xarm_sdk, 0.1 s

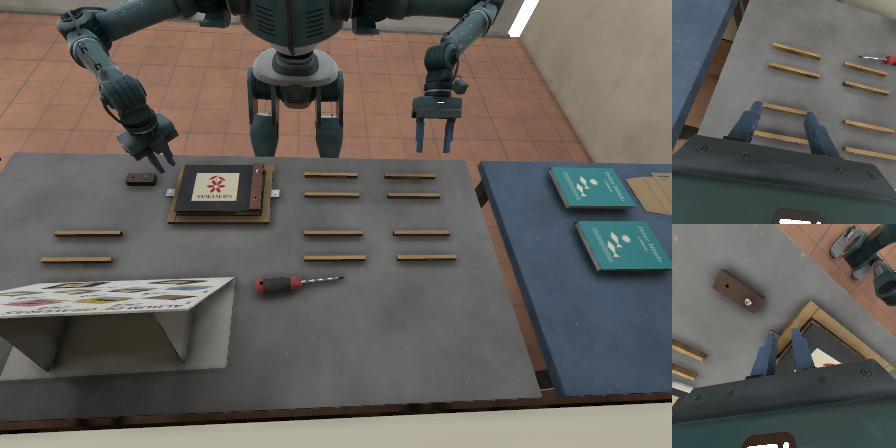R 467 -312 933, 0 0 -100, -75 66 0, 22. L 454 366 999, 71 1 -70, 0 -100 -1, 60. Base. Camera 1033 54 1583, -51 8 -85, 4 100 7
right.set_servo_cartesian([467.3, -312.0, 933.4, 179.7, -0.1, -131.1])
right.set_gripper_position(169)
left.set_servo_cartesian([454.0, 366.1, 998.7, -179.4, -45.3, -0.2])
left.set_gripper_position(462)
base.move(0.0, 0.0, 0.0)

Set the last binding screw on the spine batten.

right.set_servo_cartesian([468.7, -346.6, 932.4, 179.7, -0.1, -108.1])
left.set_servo_cartesian([454.0, 366.0, 998.8, -179.4, -45.3, -0.3])
base.move(0.0, 0.1, 0.0)
